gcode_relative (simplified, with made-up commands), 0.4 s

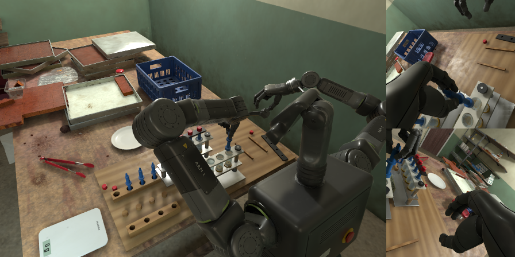R 501 -294 271, 23 25 -94, 63 70 34, 35, tips 15 21 125, 23 72 125, 6 72 125, -10 40 66, -21 39 60. L 440 -62 261, 4 -2 -100, -84 54 -4, 8, tips 15 -36 124, 24 -59 125, 6 -59 125, -10 -42 58, -22 -41 53. Base. Camera -122 467 886, 66 -42 -62, -53 -85 1

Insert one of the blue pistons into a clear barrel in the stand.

T1 G91 G1 X0.1 Y0.5 Z0.1 A0.0 B0.0 C0.0 S35.5
T2 G91 G1 X-0.8 Y-1.9 Z-2.4 A0.0 B0.0 C0.0 S0.0
T2 M100 (thumb) 0.2 1.3 0.0
T2 M100 (ring) 0.0 -0.6 -1.1
